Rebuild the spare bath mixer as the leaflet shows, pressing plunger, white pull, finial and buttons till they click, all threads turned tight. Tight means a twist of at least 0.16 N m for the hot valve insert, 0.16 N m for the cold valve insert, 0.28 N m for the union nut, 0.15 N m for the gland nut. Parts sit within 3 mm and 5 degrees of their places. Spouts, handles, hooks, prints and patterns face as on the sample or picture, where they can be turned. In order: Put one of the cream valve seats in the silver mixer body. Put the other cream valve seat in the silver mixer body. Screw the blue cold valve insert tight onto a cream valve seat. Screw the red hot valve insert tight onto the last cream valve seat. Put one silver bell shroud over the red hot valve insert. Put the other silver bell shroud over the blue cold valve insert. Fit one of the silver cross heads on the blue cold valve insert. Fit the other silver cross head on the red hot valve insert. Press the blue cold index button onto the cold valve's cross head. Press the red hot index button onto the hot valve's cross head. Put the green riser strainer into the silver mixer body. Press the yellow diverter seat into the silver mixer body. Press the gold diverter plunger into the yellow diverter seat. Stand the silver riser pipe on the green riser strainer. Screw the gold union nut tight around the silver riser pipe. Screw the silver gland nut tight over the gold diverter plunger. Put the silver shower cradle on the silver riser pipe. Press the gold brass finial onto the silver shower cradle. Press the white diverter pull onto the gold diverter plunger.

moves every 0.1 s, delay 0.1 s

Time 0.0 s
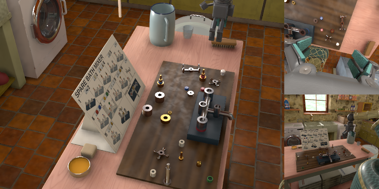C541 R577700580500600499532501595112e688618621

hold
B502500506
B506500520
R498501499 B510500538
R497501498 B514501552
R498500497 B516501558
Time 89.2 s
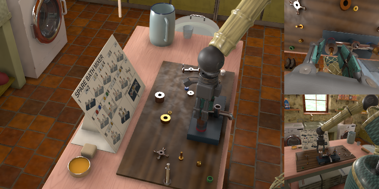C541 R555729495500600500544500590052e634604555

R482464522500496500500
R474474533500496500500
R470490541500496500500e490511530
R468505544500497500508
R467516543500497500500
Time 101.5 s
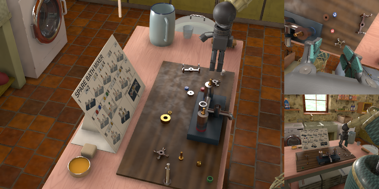C541 R578728564500600499524501597067e670608611

R508545519501506500500e485507502
R505540513500505500500
R503530507500504500500
R502521503
R501510500
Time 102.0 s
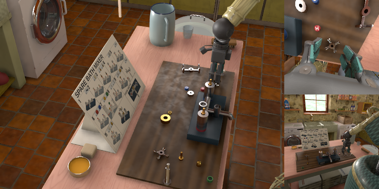C541 R582750573500600499533501594067e662612613

hold
hold
hold
R499506499500501500500
R500512499
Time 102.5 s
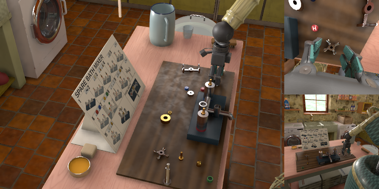C541 R582753573500600499534501594067e661612612

R500513500500501500500
R500509500e492502499
R500506499e495502500
R500503499e497501500
Re499500500
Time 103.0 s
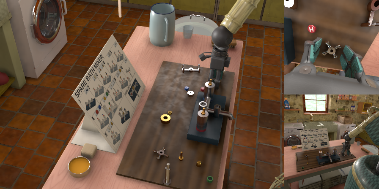C541 R582759573500600499535501594067e656613611

hold
R500500500501500500460
R500500500501500500460
R500500499500500500460
R500499500500500500460
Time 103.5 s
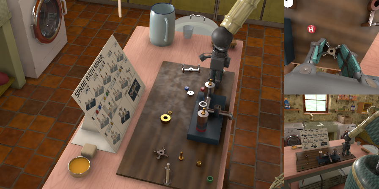C541 R582759573500600500535500594048e655613610

R500499500500500500490
R500499499500500500490
R500500499500500500490
R500500500
hold
hold
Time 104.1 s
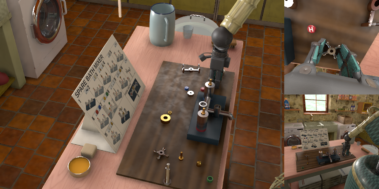C541 R582759573500600500535500594047e655613610

hold
R500490500500499500500e509500505
R500480499500497500500e518499509
R500469498500492500500e524498512
R499462495500486500500e525499514
R496457489500483500500e522500512
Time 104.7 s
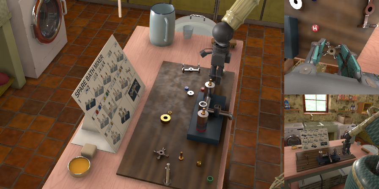C541 R582751573500600500530500595047e662613613

R494457484500482500500e516500508
R491458478500481500500e508500504
R490462473500481500500
R488467468500481500500
R486470464500481499500
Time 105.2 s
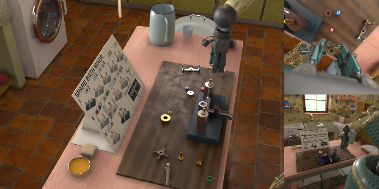C541 R578729564499600500496500600047e669612616

R484477461500481499500e480501490
R484483459499481500500e476503489
R485494462499483500500e474502488
R488502467499486500500e474503488
R492510478499489501500
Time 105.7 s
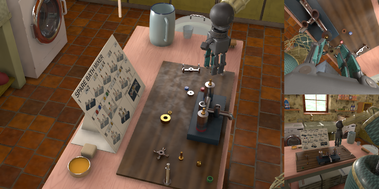C541 R570718543500600500462500593047e658611609

R496512489499492501500
R499508497
hold
hold
hold
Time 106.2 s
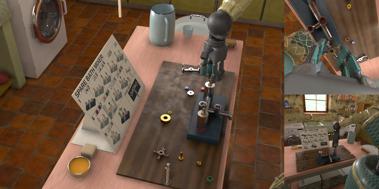C541 R568722537500600499451501587047e652613607

hold
R500501500
R500502500
R500503499
R500505499
R501506500
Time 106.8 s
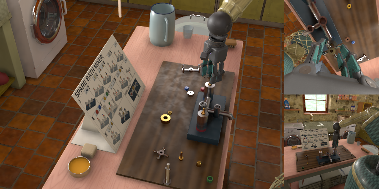C541 R568723537500600499451501587047e652613607

R501505500
R500504500
R500502500
hold
hold
R500500500
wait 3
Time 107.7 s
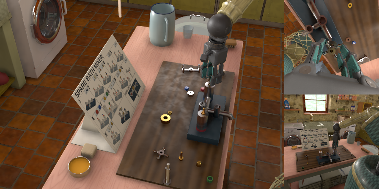C541 R568724537500600499451501587047e651613607

R500500500500500500510
hold
hold
hold
R500498499
R500492499
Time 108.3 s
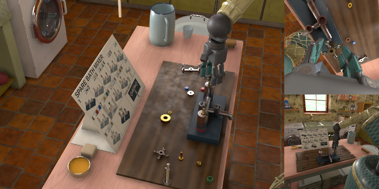C541 R568725537500600499451501587057e651613607

R500487499
R501488500
R500493500
hold
hold
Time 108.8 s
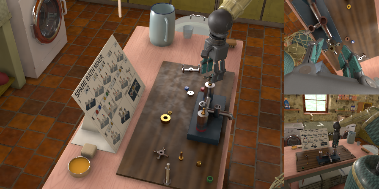C541 R568720537500600499451501587057e653612607

R500500499501500500460
R500500499501500500460
R500500500500500500460
R500500500500500500473
hold
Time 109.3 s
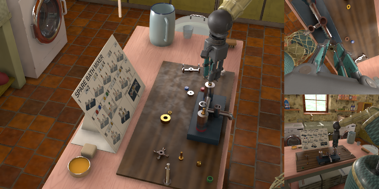C541 R568720537500600500451500587016e653612606

hold
hold
R500504500
R500509500
R500511499
